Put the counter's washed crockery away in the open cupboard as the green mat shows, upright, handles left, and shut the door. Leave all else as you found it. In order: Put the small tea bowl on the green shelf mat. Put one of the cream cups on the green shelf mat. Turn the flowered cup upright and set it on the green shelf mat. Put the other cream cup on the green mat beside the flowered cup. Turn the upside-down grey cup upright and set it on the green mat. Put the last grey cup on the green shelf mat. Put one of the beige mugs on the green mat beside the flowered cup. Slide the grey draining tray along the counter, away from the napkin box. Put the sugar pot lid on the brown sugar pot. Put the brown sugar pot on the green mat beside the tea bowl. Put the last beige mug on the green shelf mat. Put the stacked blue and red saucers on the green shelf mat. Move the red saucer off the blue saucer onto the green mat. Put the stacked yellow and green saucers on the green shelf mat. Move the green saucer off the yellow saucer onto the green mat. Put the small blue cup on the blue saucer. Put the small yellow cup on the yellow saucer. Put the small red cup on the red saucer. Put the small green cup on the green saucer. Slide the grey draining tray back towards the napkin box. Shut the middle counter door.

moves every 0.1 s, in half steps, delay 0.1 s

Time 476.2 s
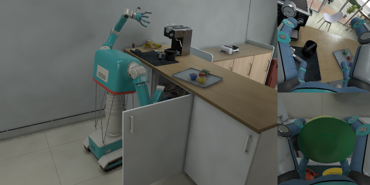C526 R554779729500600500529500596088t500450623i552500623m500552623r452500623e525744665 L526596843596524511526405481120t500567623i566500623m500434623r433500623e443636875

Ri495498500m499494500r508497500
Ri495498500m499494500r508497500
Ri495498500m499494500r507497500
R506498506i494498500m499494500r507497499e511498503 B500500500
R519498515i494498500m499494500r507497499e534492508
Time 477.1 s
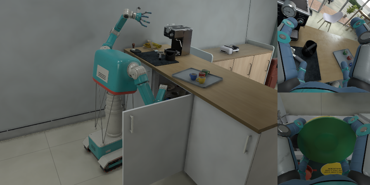C526 R563779736500600500529500596088t500450623i552500623m500552623r452500623e535741668 L526596843596524511526405481120t500567623i566500623m500434623r433500623e443636875

R559498551i495498500m499494500r508497500
R563498553i495498500m499494500r508497500
R562498551i494498500m499494500r507497500
R562498551i494498501m499494501r507497500
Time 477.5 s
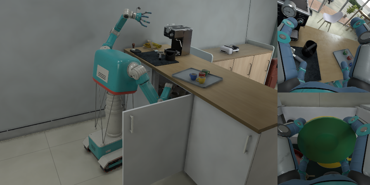C526 R578780748500600500529500596088t500450623i552500623m500552623r452500623e547738683 L526596843596524511526405481120t500567623i566500623m500434623r433500623e443636875

R559500549i494498501m499495501r507497500
R555502544501502499500i495498500m499494500r507497499
R543504536i494498500m499494500r507497500
R530504526i494498500m499494500r507497500
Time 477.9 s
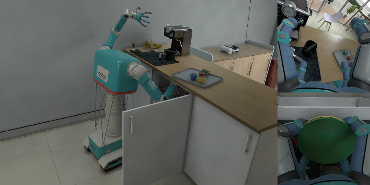C526 R588781757500600500529500596088t500450623i552500623m500552623r452500623e553735692 L526596843596524511526405481120t500567623i566500623m500434623r433500623e443636875

R519506515i494498500m499494500r507497500
R510506507i495498500m499494500r508497500
R504502504i495498500m499494500r508497499
Ri495498500m499494500r508497499
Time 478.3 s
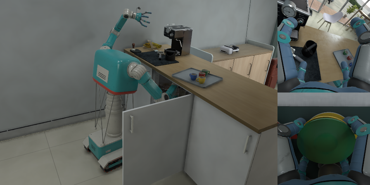C526 R592783760500600500529500596088t500450623i552500623m500552623r452500623e555733697 L526596843596524511526405481120t500567623i566500623m500434623r433500623e443636875

Ri494498500m499494501r507497500
Ri494498500m499495501r507497500
Ri494498500m499494500r507497500
R499500499i495498500m499494500r507497500
R499502499i495498500m499494500r507497500
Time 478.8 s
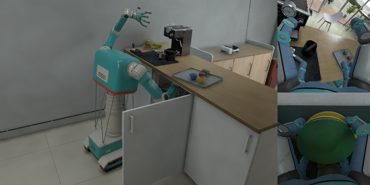C526 R592783760500600500529500596088t500450623i552500623m500552623r452500623e555733697 L526596843596524511526405481120t500567623i566500623m500434623r433500623e443636875

R499504499i495498500m499494500r508497500
R499502499i495498500m499494500r508497500
R499502499i495498500m499494500r507497499
R500504500i494498500m499495500r507497499
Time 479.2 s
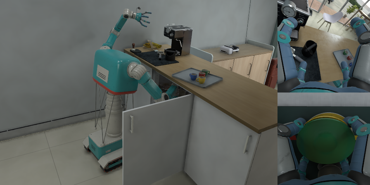C526 R592784760500600500529500596088t500450623i552500623m500552623r452500623e555733697 L526596843596524511526405481120t500567623i566500623m500434623r433500623e443636875

R499496499i494498501m499495501r507497500
Ri494498500m499495501r507497500
R500496500i494498500m499494501r507497500
Ri494498500m499494500r507497500
